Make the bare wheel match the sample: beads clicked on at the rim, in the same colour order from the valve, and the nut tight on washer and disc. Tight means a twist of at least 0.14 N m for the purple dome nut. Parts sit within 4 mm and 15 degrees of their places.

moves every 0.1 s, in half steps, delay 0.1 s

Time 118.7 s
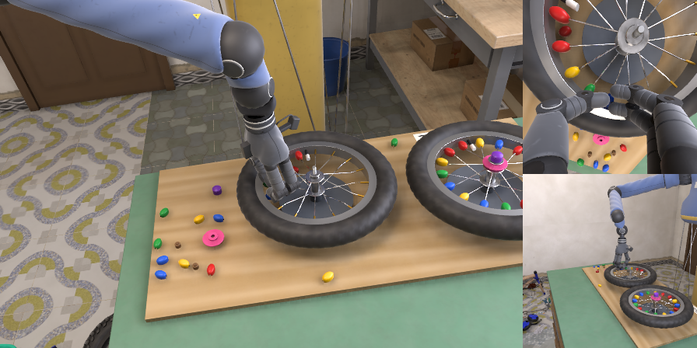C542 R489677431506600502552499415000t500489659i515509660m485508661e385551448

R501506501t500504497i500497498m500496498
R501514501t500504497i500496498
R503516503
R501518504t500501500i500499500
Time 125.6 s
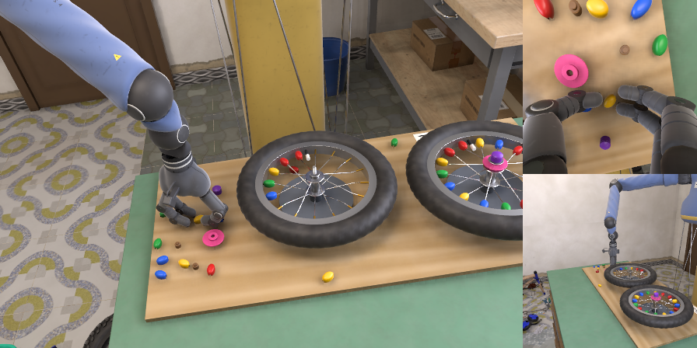C542 R443694427500600501405500532021t500477659i515522660m485521660e366537457

hold
Rt500505500i500496500m500496500
Rt500506500m500495500
Ri500496501m500495500
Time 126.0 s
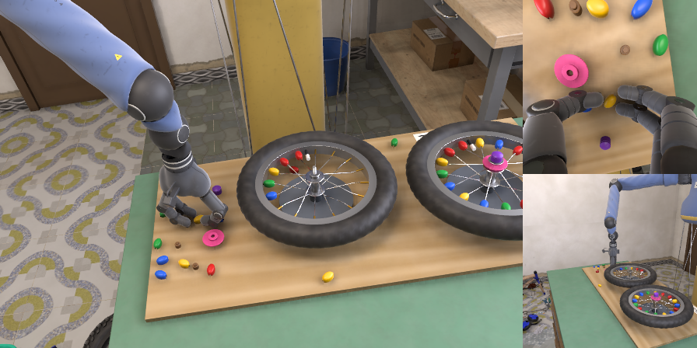C542 R443694427500600501405500532017t500480659i515520660m485519660e366536456

Rt500504500i500495501m500495500
Rt500503500i500495500m500495500
Rt500503500i500494500m500495500
Rt500498499i500494499m500500499
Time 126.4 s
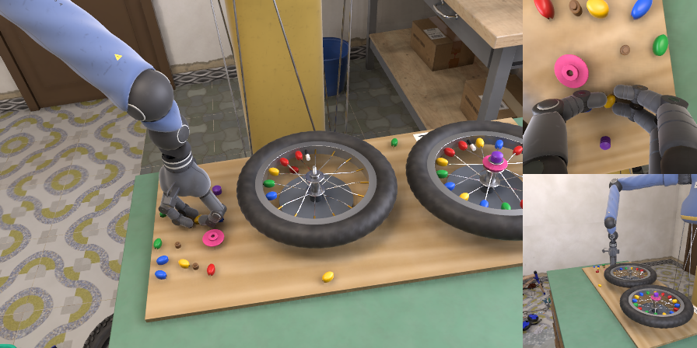C542 R443694427500600501405500532008t500484659i515514660m485515661e366536456

Ri500495500
Rt500501499i500498500m500498499
Rt500503499i500500499m500497499
Rt500505498i500499498m500496498
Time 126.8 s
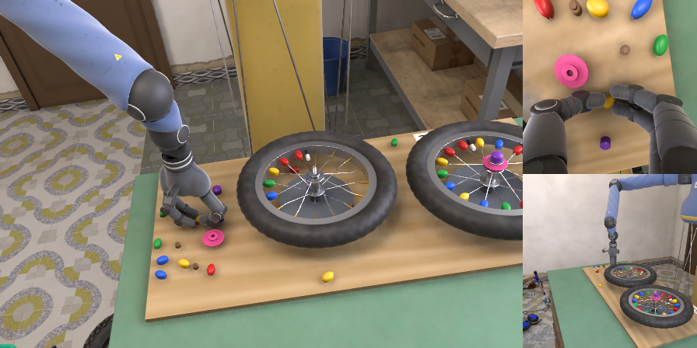C542 R443694427500600501405500532006t500483659i515509660m485514660e366536456

Rt500506497i500498498m500495497
hold
Rm500494498
hold
